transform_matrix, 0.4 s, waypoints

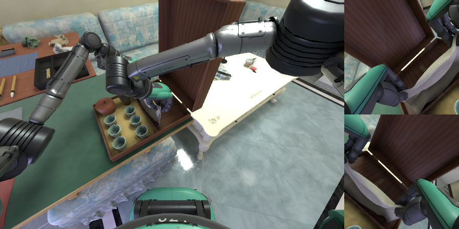R 466 51 868, 0 1 -100, 69 -73 0, 0, tips 15 30 124, 21 45 124, 5 46 125, -13 47 122, -27 49 109. L 614 153 864, 4 -7 -100, -40 91 -7, 0, tips 14 -34 125, 20 -48 125, 4 -48 126, -12 -47 122, -28 -88 109. Base. Head 0 42. Camera 170 0 1215, 59 0 -81, 0 -100 0
right matrix: 0.728 0.685 0.001 0.466 0.685 -0.728 0.007 0.051 0.006 -0.004 -1.000 0.868; gripper: 0.000; thumb: 0.015 0.030 0.124; index: 0.021 0.045 0.124; middle: 0.005 0.046 0.125; ring: -0.013 0.047 0.122; little: -0.027 0.049 0.109
left matrix: -0.917 -0.398 0.037 0.614 -0.399 0.914 -0.066 0.153 -0.007 -0.075 -0.997 0.864; gripper: 0.000; thumb: 0.014 -0.034 0.125; index: 0.020 -0.048 0.125; middle: 0.004 -0.048 0.126; ring: -0.012 -0.047 0.122; little: -0.028 -0.088 0.109
base: 0.000 0.000 0.000
head: -0.001 0.734

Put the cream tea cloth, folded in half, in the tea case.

right matrix: 0.728 0.686 0.002 0.487 0.685 -0.728 0.007 0.018 0.006 -0.004 -1.000 0.833; thumb: 0.016 0.043 0.120; index: 0.020 0.040 0.122; middle: 0.005 0.043 0.124; little: -0.028 0.049 0.109
left matrix: -0.916 -0.386 0.112 0.636 -0.401 0.899 -0.175 0.120 -0.033 -0.205 -0.978 0.829; thumb: 0.016 -0.052 0.120; index: 0.020 -0.040 0.121; middle: 0.004 -0.042 0.124; ring: -0.012 -0.048 0.122; little: -0.028 -0.089 0.109
head: 0.001 0.734
